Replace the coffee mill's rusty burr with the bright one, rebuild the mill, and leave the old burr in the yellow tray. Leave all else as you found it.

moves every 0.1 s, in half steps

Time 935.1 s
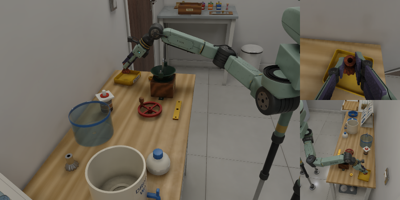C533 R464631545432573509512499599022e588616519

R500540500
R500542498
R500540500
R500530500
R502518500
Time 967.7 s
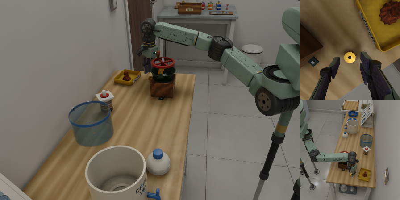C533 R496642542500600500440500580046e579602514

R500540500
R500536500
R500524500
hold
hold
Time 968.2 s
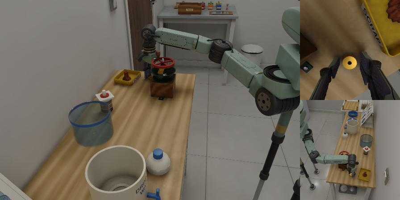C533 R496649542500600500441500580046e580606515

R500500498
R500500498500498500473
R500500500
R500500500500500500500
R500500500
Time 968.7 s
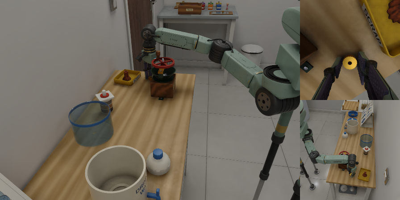C533 R496649542500600500440500580031e581606516

hold
hold
hold
hold
hold
hold
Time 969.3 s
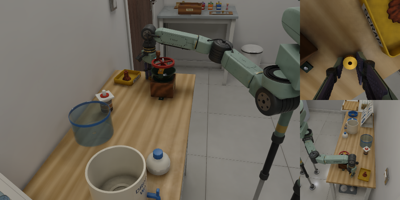C533 R496649542500600500440500580028e581606516

R500480500
R500458500
R500432500500498500500
R502414498502494502500
R502400494504488504500
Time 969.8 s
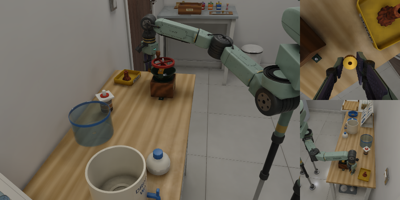C533 R496634542499600501438499578028e579600513

R506396490504482504500
R507396484506470504500
R509396478510458508500
R513400470514446508500
R517400463516432507500
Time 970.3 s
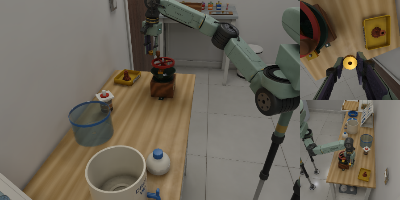C533 R499607536492599508415489551028e582586510

R521412457518418503500
R523428453520412501500
R522446449518408495500
R522460449514406490500
R524474449509406484500
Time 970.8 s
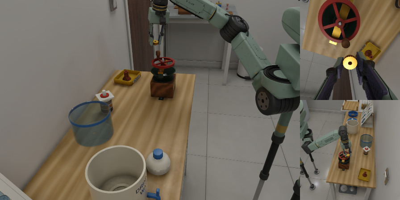C533 R505591523485598514405489471028e590579509

R524486449507406482500
R524498449501408480500
R522510451495412478500e502490496
R521526455491418478500e506488496
R521538459489426480500e508494500
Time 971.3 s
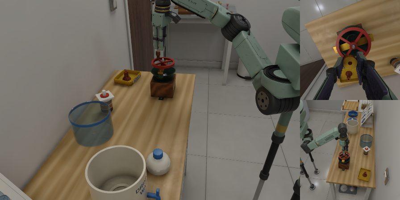C533 R510594511495600504453502412028e592577509

R515544474492450486500e506512508
R508540486494474492500e504518510
R502524494498490496500
hold
R500500500500500500500
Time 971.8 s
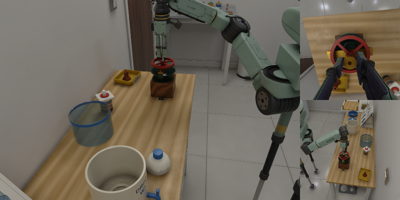C533 R512600508500600500470501405028e593580510

hold
hold
R500506500
R500514500
R500516500
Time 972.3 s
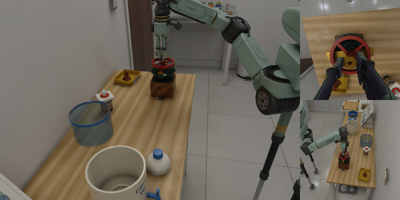C533 R512602508500600500470500405028e593581511

R500516500
R500516500
R500516502500508500500
R500510502500544500500
R500504500500584500500
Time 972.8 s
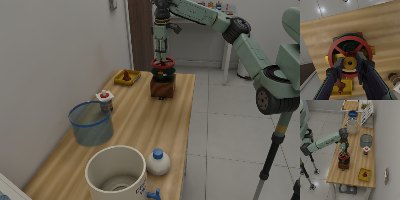C533 R512605508500600500451500413028e594582512

R500504500500606500500
R500504500500612500500e508490496
R500504502500614500500e502500500
R500504502500614500500e502498500
R500504502500614500500e502502502
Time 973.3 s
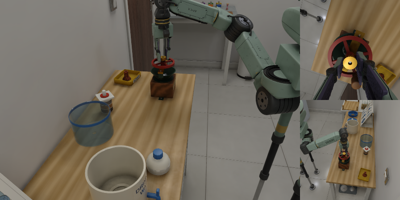C533 R512605508500600500400500493028e595579510

R500504502500616500500e502502502
R500504502500612500500e502502502
R500504502500612500500e502502502
R500504502500612500500e500504502
R500504502500614500500e502502500
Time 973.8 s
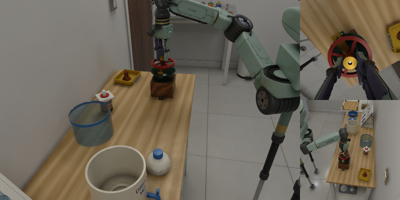C533 R512605508500600500440500580028e595579511

R500504502500612500500e502504502
R500504502500614500500e502498500
R500504502500614500500e502498500
R500504502500614500500e500500500
R500504502500614498500e498504502
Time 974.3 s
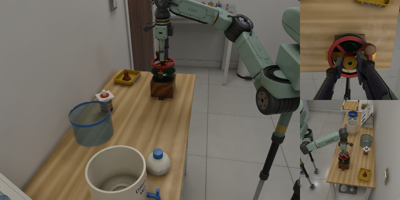C533 R512605508500600500534500594028e596579510

R500502502500612498500e500500500
R500502500500614500500e500502502
R500502500500612500500e502502500
R500502500500614500500e500500500
R500502500500614500500e502498500
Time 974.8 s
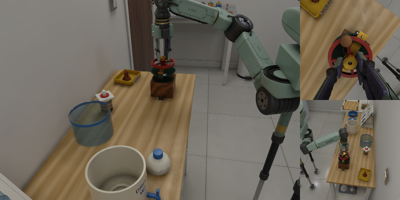C533 R512605508500600500598500522028e596579510

R500502500500614498500e500500500
R500502500500614498500e498502500
R500502500500610500500e500504502
R500502500500610500500e500504502
R500502500500610500500e498504502
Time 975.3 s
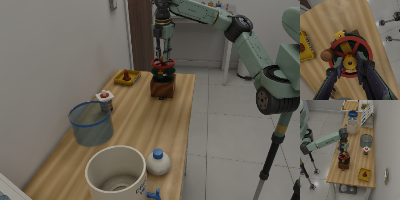C533 R512605508500600500571500429028e596579511

R500502500500606500500
R500502500500568500500
hold
hold
hold
R500502500500500500510
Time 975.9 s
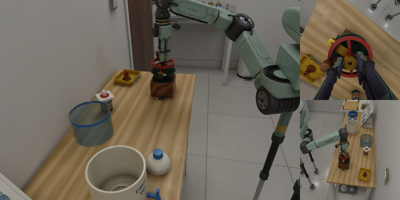C533 R512605508500600500537500407028e596578510

R500502500500500500507
hold
hold
R500500500500476500500
R500500500500432500500
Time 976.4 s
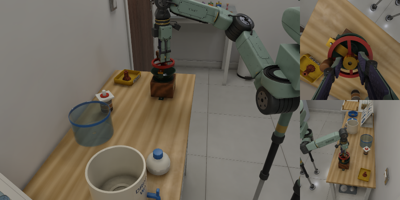C533 R512606508500600500542500409035e596578510

R500500500500396500500
R498500500500386500500e482532513
R500500500500386500500e490516506
R500500500500382500500e496506502
R502498500500384500500e500498498
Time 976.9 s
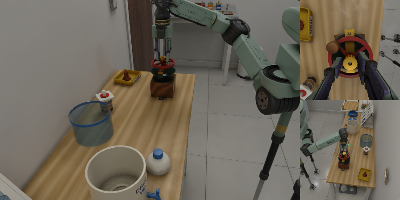C533 R512606508500600500599500486035e594583512

R500500500500384500500e500496498
R498500500500384500500
R500500500500384500500e500498500
R500500500500382500500
R500498500500384500500e504490496
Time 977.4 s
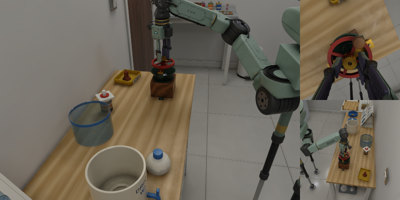C533 R512605508500600500562500579035e593583512

R500500500500386500500
R500500500500384500500e498506502
R500502500500384500500e502500500
R500500500500382500500
R500498500500382500500e504496498
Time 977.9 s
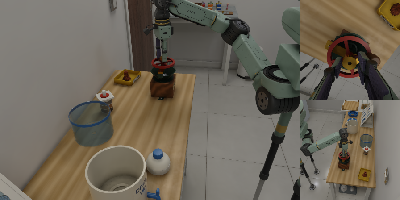C533 R512605508500600500464500593035e593583512

R500500500498384500500e502498500
R500500500500386500500e502498500
R500500500500382500500e502500500
R500500500500384500500
R500500500498384500500e502496498
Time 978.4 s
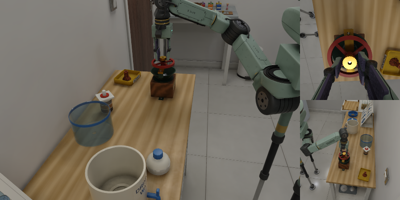C533 R512605508500600500401500516035e593583512

R500500500498382500500
R500498500500382500500e504494498
R500500500500382500500e502498500
R500500500500384500500
R500500500500408500500
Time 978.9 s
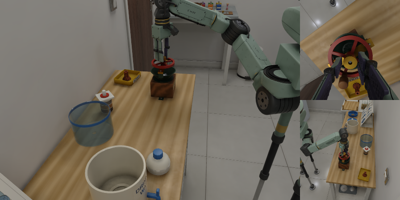C533 R512605508500600500436500423035e593583512

R498500500500452500500
hold
hold
R500502500500500500483
hold
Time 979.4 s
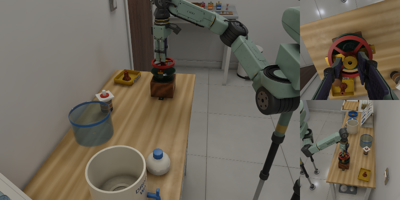C533 R512605508500600500454500411034e592585513

R500500500
hold
hold
hold
R500498500500526500500
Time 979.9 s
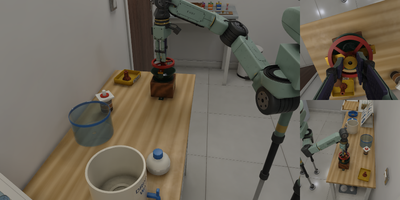C533 R512606508500600500454500411028e592585513

R500498500500570500500
R500500500500602500500
R500500500500614500500
R500500500500618500500
R500500500500616500500e510480492
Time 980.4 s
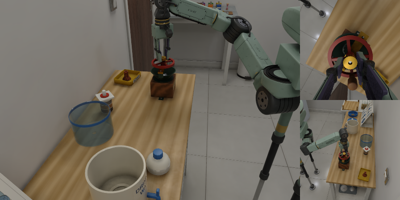C533 R512606508500600500403500475028e595580511

R500500500502616500500e504492496
R498500500500614500500e500500500
R498500500500618500500e500500500
R498500500500616500500e500498498
R498500500500616500500e498500500
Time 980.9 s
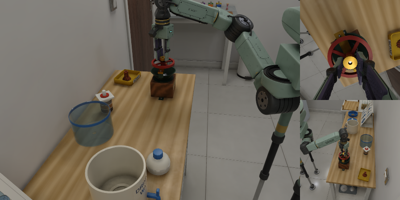C533 R512606508500600500429500570028e596579511

R498500500500618500500e498502500
R498500500500618500500e498500500
R498500500500618500500e498500500
R498500502500618500500e498500500
R498500502500616500500e496502500
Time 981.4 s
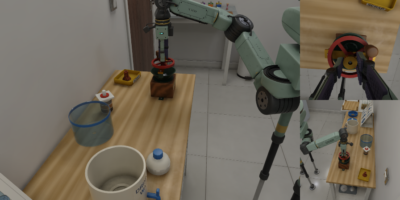C533 R512606508500600500525500597028e596579511

R498500502500616500500e498498498
R500500502500616500500e500498500
R500500502500616500500e498502502
R500500502500618500500e498502502
R500500502500616500500e498500500
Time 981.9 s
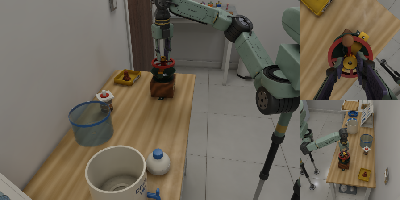C533 R512606508500600500596500527028e596579511

R500500502500616500500e500496498
R500500502500616498500e500498498
R500500502500618500500e498500500
R500500500500616500500e500504502
R502500500500618500500e498500500
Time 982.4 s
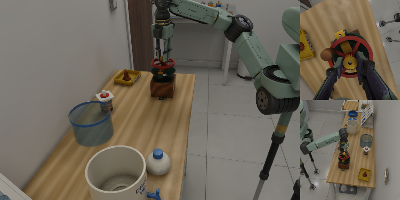C533 R512606508500600500572500431028e596579511

R502500500500594500500
R502500500500548498500e500500500
hold
hold
hold
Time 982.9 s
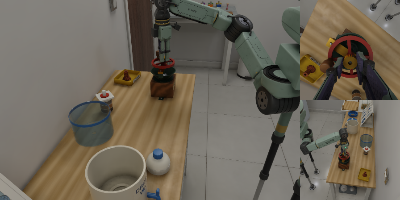C533 R512606508500600500537500407028e596579511

R500500500500500500510
R500500500500500500507
hold
hold
R500500500500474500500
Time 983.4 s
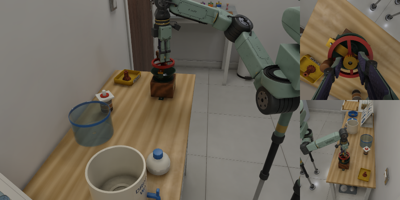C533 R512606508500600500537500407035e596579511

R500500500500430500500
R500500500500396500500
R500500500500384500500
R500500500500384500500e496508502
R500500500500384500500
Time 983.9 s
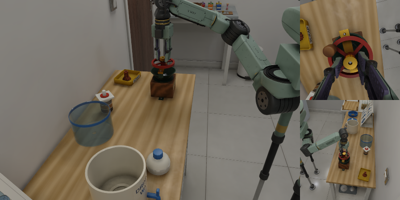C533 R512606508499600500590501456035e594583512

R500498500500384500500e502496498
R500500500500384500500e500498500
R502500500500382500500e502496500
R500502500500382500500e502498500
R500500500500382500500
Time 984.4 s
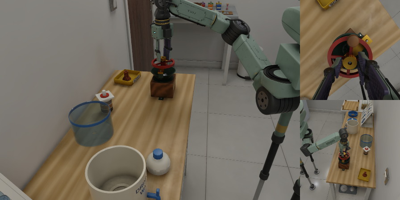C533 R512606508500600500577500563035e594583512

R500500500500384500500e502496498
R500500500500386500500
R500500500500384500500e504494498
R500500500500384500500
R500500500500384500500e502496498
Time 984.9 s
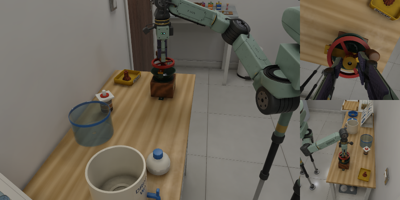C533 R512606508500600500484500599035e594583512

R500500500500382500500e502496498
R500498500500384500500
R500500500500384500500e500500500
R500502500498384500500
R500500500500384500500e502500500
